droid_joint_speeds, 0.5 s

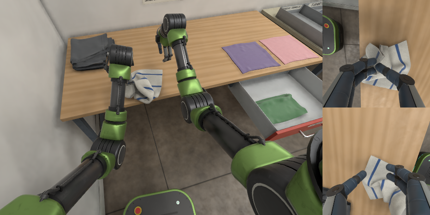R joints -5 51 71 8 -75 168, 805 -147 948, 14 1 -99, -95 -29 -13, 44, tips 0 -31 146, 12 30 147, -12 30 147. L joints -19 35 97 -18 -87 -162, 678 55 917, 12 1 -99, 99 9 12, 0, tips 0 7 142, 12 -7 144, -12 -7 144. Torso joints 477. Base. Head -10 55. Camera 107 -13 1472, 56 -10 -82, -17 -99 0

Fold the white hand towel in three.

[-0.04, 0.09, -0.31, -0.04, 0.14, 0.04, 0.65, 0.000, 0.000, 0.000, 0.000, 0.000, 0.000, 0.000, 0.000, 0.000, 0.05, -0.06, -0.08, 0.07, 0.05, -0.02, 1.00, 0.000, 0.000, 0.000, 0.000, 0.000, 0.000, 0.000, 0.000, 0.000, 0.000, 0.000, 0.000, 0.000, 0.00, 0.00]
